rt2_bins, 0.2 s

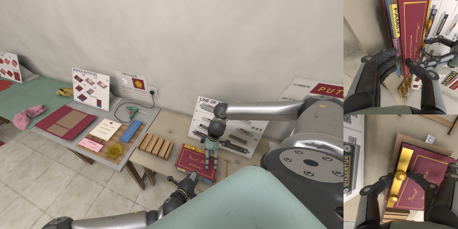R 335 -375 78, -5 2 -100, -89 46 6, 29, tips 0 -24 145, 23 99 133, 0 22 147, -23 99 132. L 258 -231 67, 37 -72 -58, 26 -52 81, 16, tips 0 18 144, 23 -16 146, 0 -16 147, -23 -16 146. Base. Head -26 46. Camera 125 -38 756, 62 -30 -72, -44 -90 0

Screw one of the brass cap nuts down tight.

0 128 128 128 128 128 128 196 128 128 128 128 129 127 128 128 128 128 128 127 128 128 128 128 128 128 222 128 128 128 128 128 128 128 128 128 128 128 128 128 128 128 128 128
